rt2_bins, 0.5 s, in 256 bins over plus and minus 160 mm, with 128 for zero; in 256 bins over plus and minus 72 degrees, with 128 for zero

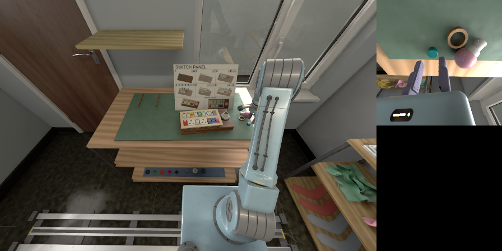R 567 -195 56, 0 1 -100, 96 26 0, 32. Base. Camera 17 186 636, 64 1 -77, 2 -100 0

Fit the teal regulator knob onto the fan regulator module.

0 127 127 123 128 128 128 143 128 128 128
